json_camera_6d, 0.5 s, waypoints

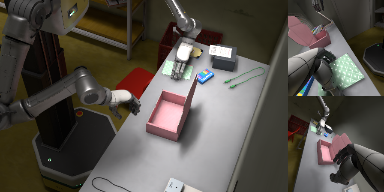R -72 64 1396, 16 69 71, 85 -46 26, 39, tips 14 23 134, 25 79 135, 6 79 135, -12 79 132. L 170 -143 1868, -13 65 75, 28 -70 66, 104, tips 8 16 130, 25 -118 132, 6 -121 131, -11 -117 130. Base. Camera 2152, 3 -67 -74
{"right": {"position": [-0.072, 0.064, 1.396], "rotation": [-0.503, -0.558, 0.660, 0.849, -0.462, 0.256], "gripper": 0.039, "thumb": [0.014, 0.023, 0.134], "index": [0.025, 0.079, 0.135], "middle": [0.006, 0.079, 0.135], "ring": [-0.012, 0.079, 0.132]}, "left": {"position": [0.170, -0.143, 1.868], "rotation": [-0.950, -0.298, 0.089, 0.280, -0.697, 0.660], "gripper": 0.104, "thumb": [0.008, 0.016, 0.130], "index": [0.025, -0.118, 0.132], "middle": [0.006, -0.121, 0.131], "ring": [-0.011, -0.117, 0.130]}, "base": [0.000, 0.000, 0.000]}

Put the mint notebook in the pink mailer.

{"right": {"position": [-0.072, 0.064, 1.396], "rotation": [-0.503, -0.559, 0.659, 0.849, -0.463, 0.255], "gripper": 0.039, "thumb": [0.014, 0.023, 0.134], "index": [0.025, 0.078, 0.135], "middle": [0.006, 0.079, 0.135], "ring": [-0.012, 0.079, 0.131]}, "left": {"position": [0.170, -0.142, 1.870], "rotation": [-0.950, -0.299, 0.087, 0.281, -0.703, 0.653], "gripper": 0.097, "thumb": [0.008, 0.009, 0.133], "index": [0.025, -0.108, 0.136], "middle": [0.006, -0.112, 0.135], "ring": [-0.012, -0.106, 0.131]}, "base": [0.000, 0.000, 0.000]}
